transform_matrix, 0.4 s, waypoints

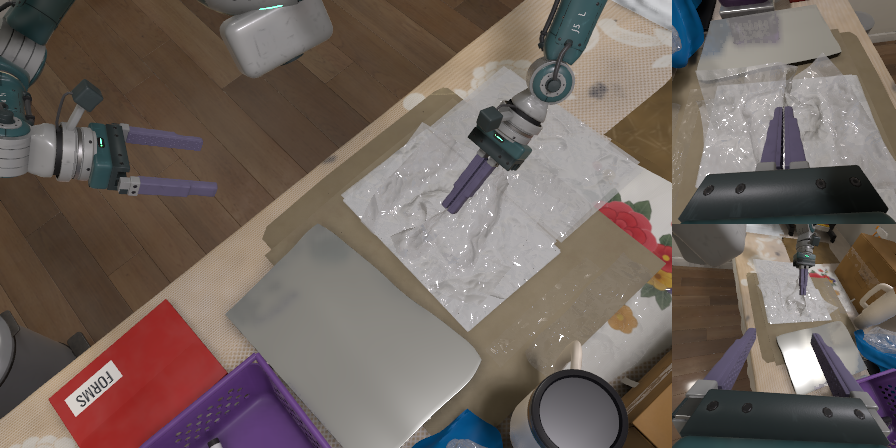R 324 -67 1014, -25 77 -59, 88 43 19, 80. L 282 277 831, 51 -54 -67, -73 -69 0, 2. Camera 707 218 1658, -42 -13 -90, -7 99 -11
right matrix: -0.402 0.881 -0.248 0.324 0.477 0.433 0.765 -0.067 0.782 0.189 -0.594 1.014; gripper: 0.080
left matrix: 0.460 -0.725 0.512 0.282 -0.483 -0.688 -0.541 0.277 0.745 0.001 -0.667 0.831; gripper: 0.002

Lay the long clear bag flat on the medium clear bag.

left matrix: 0.461 -0.725 0.512 0.281 -0.489 -0.689 -0.535 0.278 0.740 -0.003 -0.672 0.798; gripper: 0.000
